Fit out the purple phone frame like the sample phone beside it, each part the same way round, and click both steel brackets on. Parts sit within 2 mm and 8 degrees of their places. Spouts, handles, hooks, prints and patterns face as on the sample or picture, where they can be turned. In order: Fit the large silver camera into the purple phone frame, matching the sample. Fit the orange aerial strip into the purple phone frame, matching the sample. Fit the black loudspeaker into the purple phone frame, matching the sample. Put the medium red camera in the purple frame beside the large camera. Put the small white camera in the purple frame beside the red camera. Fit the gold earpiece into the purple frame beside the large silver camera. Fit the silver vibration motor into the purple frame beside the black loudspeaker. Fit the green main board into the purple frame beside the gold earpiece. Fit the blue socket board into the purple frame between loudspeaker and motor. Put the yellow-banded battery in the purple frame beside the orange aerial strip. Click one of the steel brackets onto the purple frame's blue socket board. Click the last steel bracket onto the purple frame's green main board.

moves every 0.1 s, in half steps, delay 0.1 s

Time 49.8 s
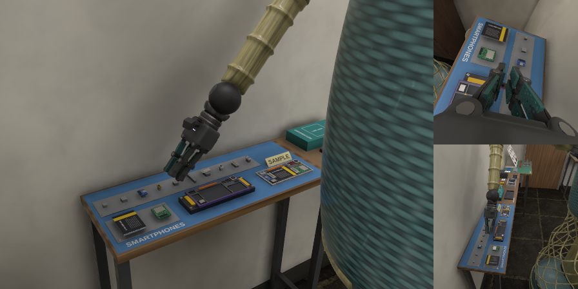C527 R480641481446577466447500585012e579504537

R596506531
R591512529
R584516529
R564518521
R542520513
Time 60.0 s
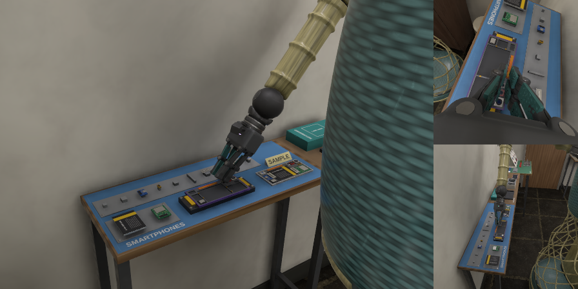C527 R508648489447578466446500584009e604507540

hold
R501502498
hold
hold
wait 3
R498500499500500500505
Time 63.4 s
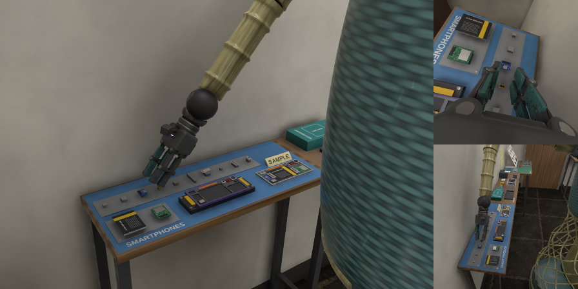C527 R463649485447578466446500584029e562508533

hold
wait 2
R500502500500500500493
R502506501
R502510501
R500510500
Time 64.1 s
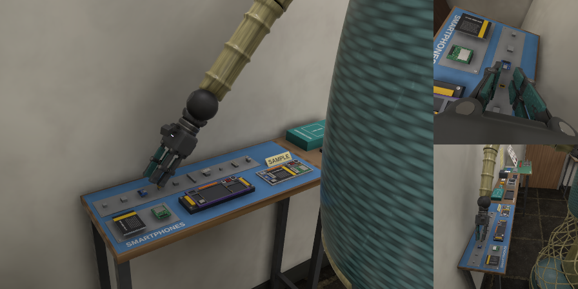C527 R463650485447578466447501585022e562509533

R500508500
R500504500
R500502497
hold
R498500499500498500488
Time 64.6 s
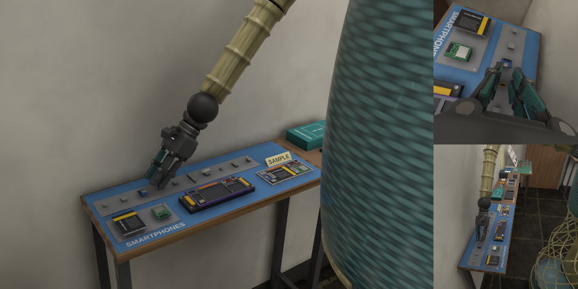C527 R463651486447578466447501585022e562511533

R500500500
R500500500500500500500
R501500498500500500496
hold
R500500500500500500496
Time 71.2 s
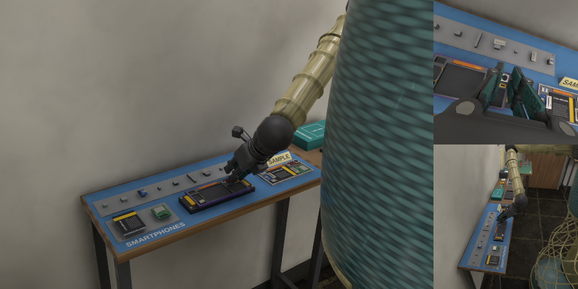C527 R518649492466578553584500554018e606543541

R500484500
R500476500
R502474507500500500509
R507476522
R514482544
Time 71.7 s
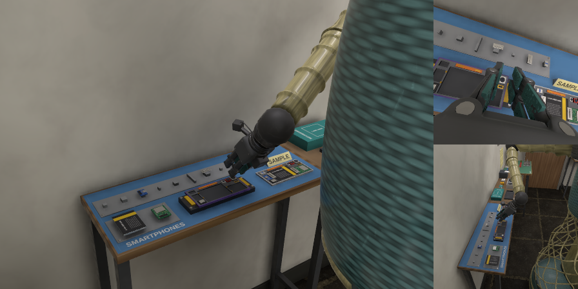C527 R519643495466578553584500554028e610539541

R520490565
R525498583
R529502594500502500500
R530508593
R526514589
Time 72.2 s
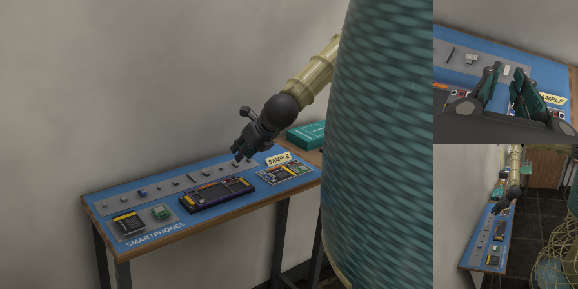C527 R525643517467578553585500553027e631533539

R522518572
R516518551500502500500
R509516529
R504512511
R502508501
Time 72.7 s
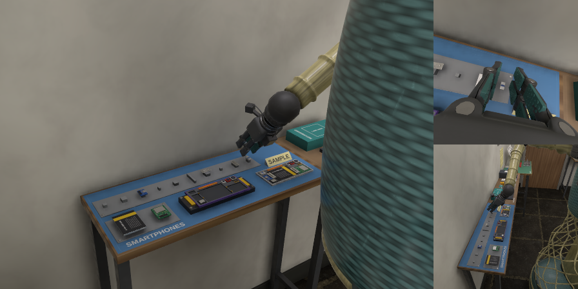C527 R529648530467578553585500553027e638532538

R498504499
R498502499
hold
hold
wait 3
R498502499501500498492
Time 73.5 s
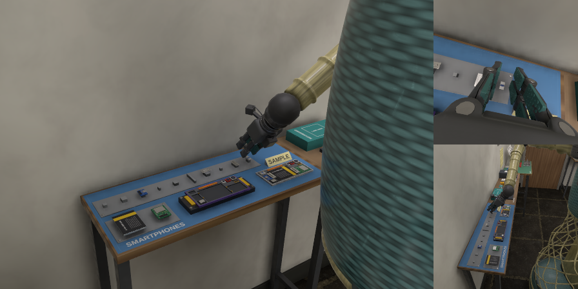C527 R529649530467578553585500553027e637533538

R498504499e500508500
R500508500
R501510498500498500500
R498506499
R498504499
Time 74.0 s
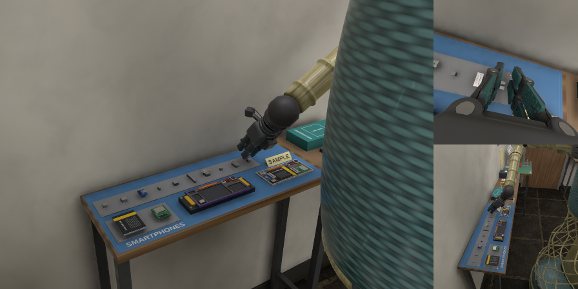C527 R529651530467578553584499554019e637534538

hold
R501502498
R501500498500500500489
hold
R498500499
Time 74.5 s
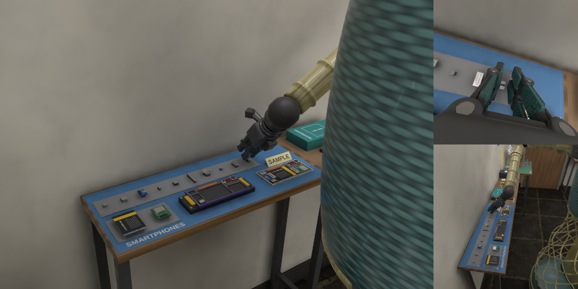C527 R529651530467578553584499554013e637534538

hold
hold
R500500500500500500497
hold
hold
R498494499
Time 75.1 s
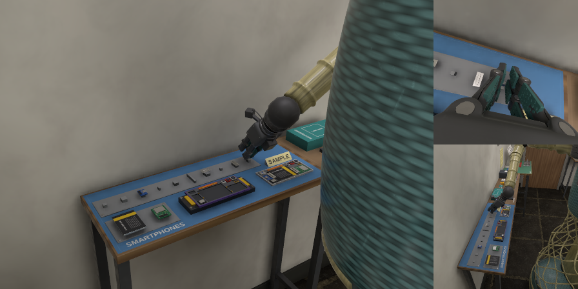C527 R529651530467578553584499554010e637534538

R498486499
R498476499
R498468499
R494466492501494498500
R489468485501488498500
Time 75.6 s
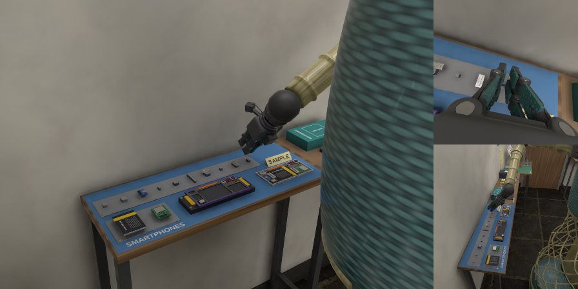C527 R529646529467578553584499554010e639532537

R480476474500480500500
R472484465500472500500
R468492461500468500500
R465498458500464500500
R466500457500464500500
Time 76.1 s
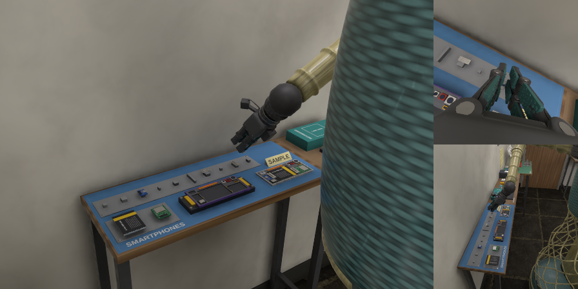C527 R522641521456578543569499572010e640530537

R466498457499464502500
R465498456499462502500
R465500456500462500500
R466500457500464500500
R466500457500464500500
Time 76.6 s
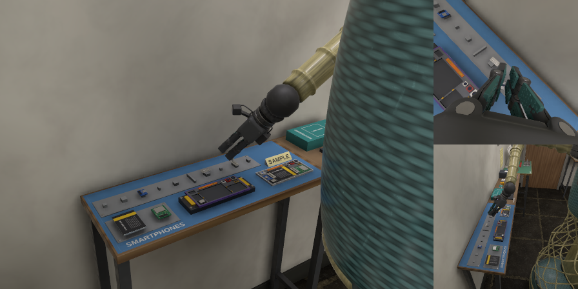C527 R513641509443578525540499592010e635528539

R466498457500464500500
R468498458500464500500
R467500455498464499500
R465500456498464499500
R466500457500464500500
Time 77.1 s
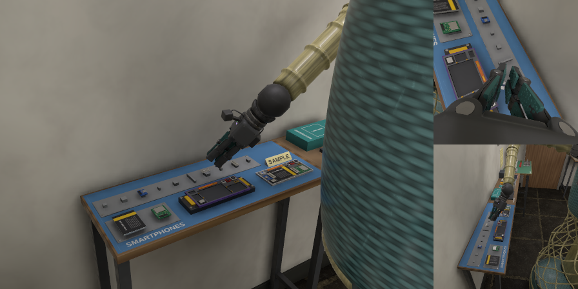C527 R504641497438578505507500600010e624523540

R466498457500464500500
R467498455498464499500
R467500455498464499500
R466502457500464500500
R467506455500464500500
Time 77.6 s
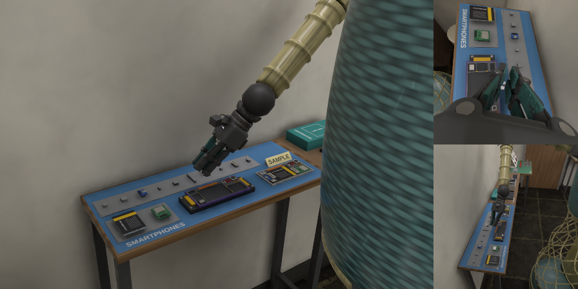C527 R495641486440578483473500596010e606514541

R470512458500466500500
R474516463498468499500
R480520472498476499500
R486518480500484500500
R494516489
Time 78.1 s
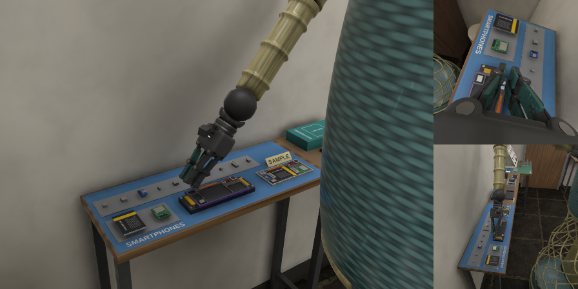C527 R487645476447578467448501585010e584508539

R498510496500498500500
R500506500
hold
hold
hold
hold
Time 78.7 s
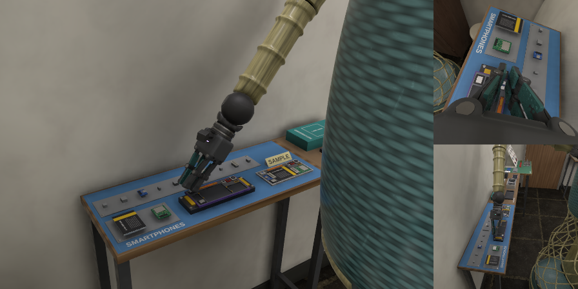C527 R487647475448578466446501584010e582510539

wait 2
R500502500
hold
R500504500
R498504499
R498504499
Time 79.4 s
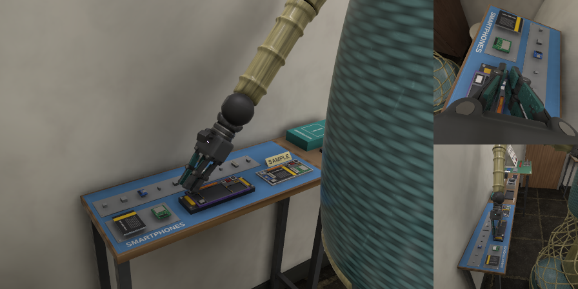C527 R487648476448578466446501584010e582511539

R500504500
R500504500
hold
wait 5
R500500497500500500505
hold
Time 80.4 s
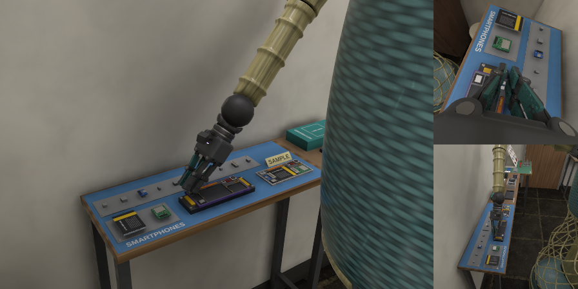C527 R487649476448578466446501584010e582512539

hold
hold
R500498500
R500492500
R498484499
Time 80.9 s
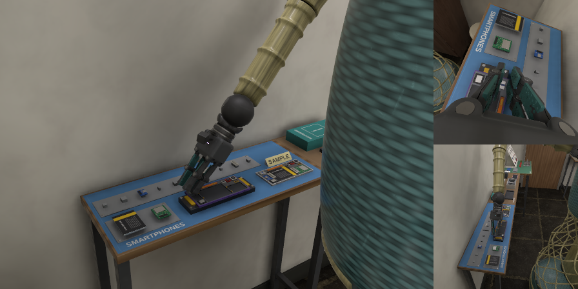C527 R487649476448578466446501584015e582511539

R498478499
R494474492500500500540
R483476483
R468486467
R451494449
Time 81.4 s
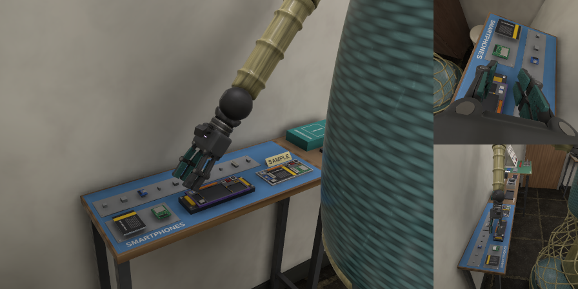C527 R485643473448578466446500584055e580507538

R441504437
R439514436501498498500
R447518445
R461518460502500501500
R480516477
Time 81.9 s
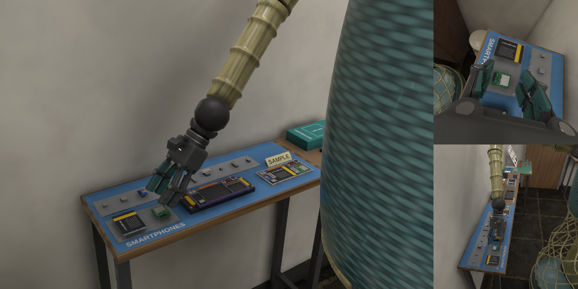C527 R470646458449579466445500584055e561511533

R494514492
R497508497
R498504499
hold
hold
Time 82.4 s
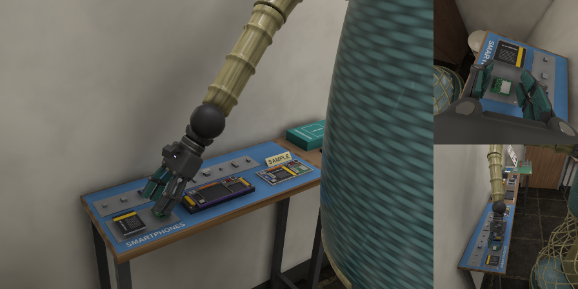C527 R468648456448579466445500584055e559516533

hold
hold
hold
hold
R500504500
R500508500
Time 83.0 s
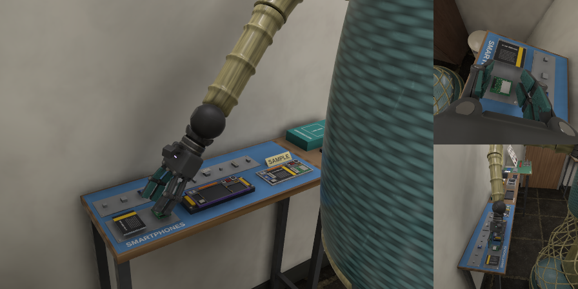C527 R468648456448579466445500584055e559516533

R501510498
R501510498
R500508500
R500506500
R501504498
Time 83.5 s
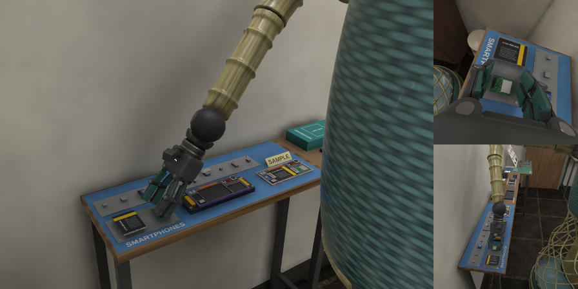C527 R468651456448579466445500584055e559519533

hold
R500500500
R500500500500500500487
hold
hold
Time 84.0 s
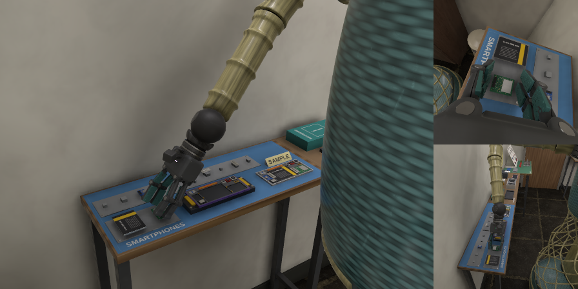C527 R468652456448579466445500584049e559519533

R500498500500500500495
hold
hold
hold
R498494499
R500486497
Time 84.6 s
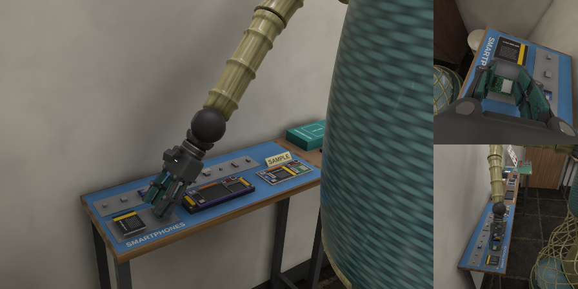C527 R468651456448579466445500584045e559519533

R501476498
R503470500500502500500
R505468504500506500500
R512470508500512500500
R522476511500520500500
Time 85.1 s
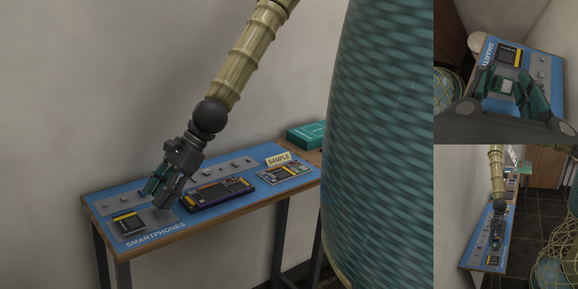C527 R469644457447579468448500586045e561514533

R531484516499528502500
R534492522499534502500
R538500523500536500500
R537502522500536500500
R537500522500536500500
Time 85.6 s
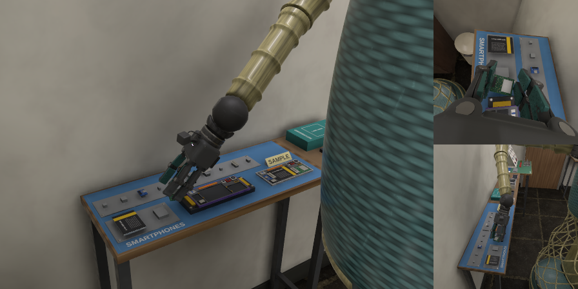C527 R479642462440579486478500598045e582525540

R538500523502536501500
R540500522502536501500
R540500522500536500500
R538500523500536500500
R538500520500536500500
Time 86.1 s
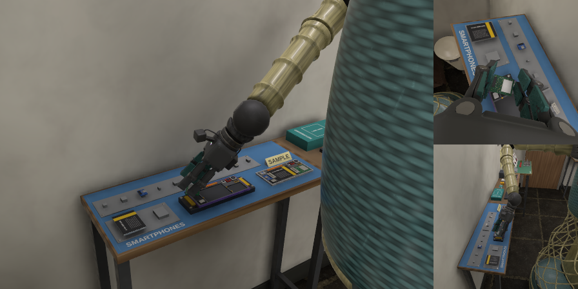C527 R489641468439579505509500600045e594534541

R538500520502534501500
R538500523502536501500
R538502523500536500500
R538500520500536500500
R540500522501536498500
